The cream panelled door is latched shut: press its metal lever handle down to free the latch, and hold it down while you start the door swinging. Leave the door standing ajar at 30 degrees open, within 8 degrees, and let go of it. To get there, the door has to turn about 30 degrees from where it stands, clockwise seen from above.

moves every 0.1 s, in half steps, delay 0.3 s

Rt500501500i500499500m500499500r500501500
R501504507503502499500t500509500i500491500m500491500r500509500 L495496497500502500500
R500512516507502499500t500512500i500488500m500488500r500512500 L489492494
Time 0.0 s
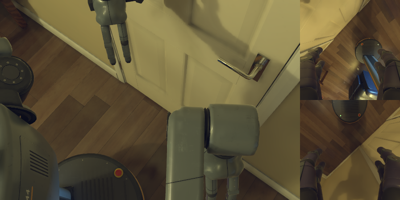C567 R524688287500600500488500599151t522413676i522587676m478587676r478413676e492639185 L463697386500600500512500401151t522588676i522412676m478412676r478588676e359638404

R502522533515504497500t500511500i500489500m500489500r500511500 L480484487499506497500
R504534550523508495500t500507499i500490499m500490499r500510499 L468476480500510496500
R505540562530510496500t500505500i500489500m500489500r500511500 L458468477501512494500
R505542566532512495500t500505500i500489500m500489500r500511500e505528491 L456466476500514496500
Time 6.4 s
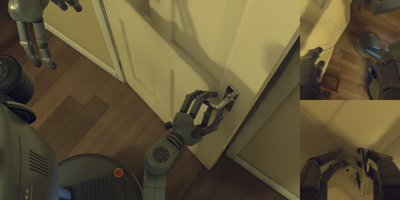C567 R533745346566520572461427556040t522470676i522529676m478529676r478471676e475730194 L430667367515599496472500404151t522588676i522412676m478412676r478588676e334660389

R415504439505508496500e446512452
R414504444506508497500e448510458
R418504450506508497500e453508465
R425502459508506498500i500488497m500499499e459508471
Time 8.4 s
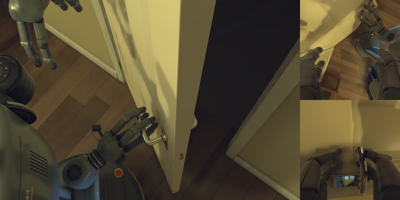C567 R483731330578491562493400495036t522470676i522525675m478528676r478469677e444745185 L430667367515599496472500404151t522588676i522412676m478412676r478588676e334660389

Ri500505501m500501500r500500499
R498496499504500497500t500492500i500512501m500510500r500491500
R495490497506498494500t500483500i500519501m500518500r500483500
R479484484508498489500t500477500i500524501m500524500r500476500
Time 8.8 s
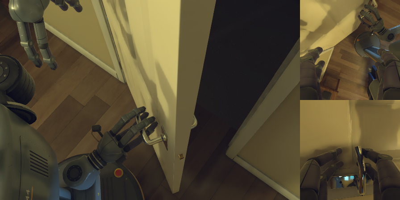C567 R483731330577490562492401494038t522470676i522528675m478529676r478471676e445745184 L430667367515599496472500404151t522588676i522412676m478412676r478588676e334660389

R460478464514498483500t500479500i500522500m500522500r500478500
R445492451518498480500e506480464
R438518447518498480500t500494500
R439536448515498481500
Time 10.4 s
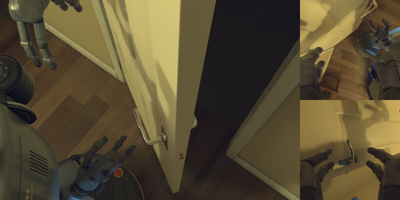C567 R460737311568456559467410472099t522441676i522559676m478559676r478441676e444739173 L430667367515599496472500404151t522588676i522412676m478412676r478588676e334660389

hold
hold
hold
hold
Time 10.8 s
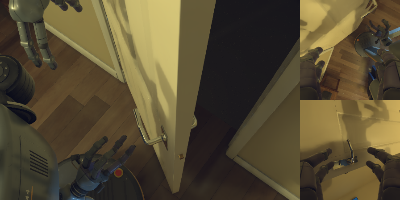C567 R460737311568456559467410472099t522441676i522559676m478559676r478441676e444739173 L430667367515599496472500404151t522588676i522412676m478412676r478588676e334660389

done
